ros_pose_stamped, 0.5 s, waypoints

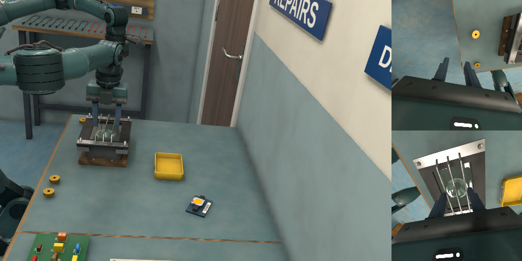R 461 -83 98, -1 0 -100, 99 -11 -1, 50. L 484 167 141, 0 -1 -100, -49 -87 1, 36. Base. Camera 456 -1119 623, 23 86 -45, 97 -19 13
right_pose: {position: {x: 0.4612, y: -0.0831, z: 0.0979}, orientation: {x: -0.746, y: -0.666, z: 0.005, w: 0.002}}
right_gripper: {position: 0.0495}
left_pose: {position: {x: 0.4839, y: 0.1673, z: 0.1407}, orientation: {x: 0.968, y: -0.252, z: 0.002, w: 0.005}}
left_gripper: {position: 0.0363}
base: {forward: 0.0000, left: 0.0000, turn_left: 0.000}

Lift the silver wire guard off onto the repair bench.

right_pose: {position: {x: 0.4612, y: -0.0831, z: 0.1109}, orientation: {x: -0.745, y: -0.667, z: 0.005, w: 0.002}}
right_gripper: {position: 0.0413}
base: {forward: -0.0001, left: -0.0001, turn_left: 0.000}
